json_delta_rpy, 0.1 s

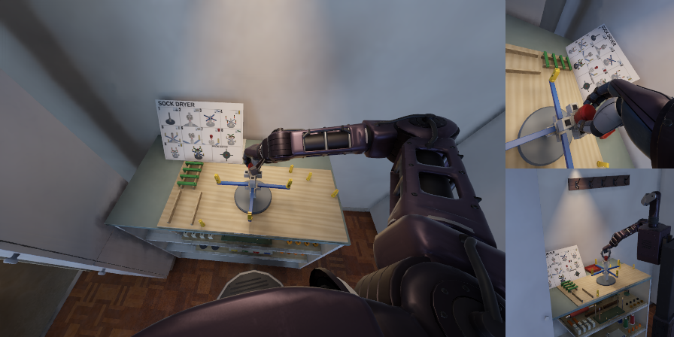R 471 -85 240, 0 1 -100, 91 42 0, 25, tips 12 21 104, 20 57 105, 4 59 105, -8 36 47, -18 35 43. Base. Camera 124 -17 709, 59 -12 -80, -20 -98 0

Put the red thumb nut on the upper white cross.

{"arm": {"position": {"x": 0.8, "y": 0.8, "z": 0.1}, "rotation": {"roll": -0.1, "pitch": 0.1, "yaw": -9.5}, "grip": 0.12}}
